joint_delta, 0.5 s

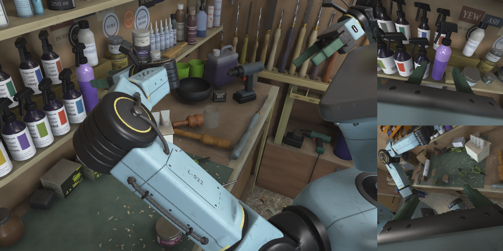R joints 102 31 -43 95 -59 89 26, 355 -49 512, -1 79 -62, 84 -32 -43, 110. L joints -29 137 33 102 -127 74 97, 564 446 425, 69 66 -29, 69 -72 -2, 62. Torso joints 347. Camera -180 457 780, 76 -28 -58, -32 -95 3

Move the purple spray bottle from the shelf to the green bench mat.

R500500500499500500500500 L439501534452464534513500
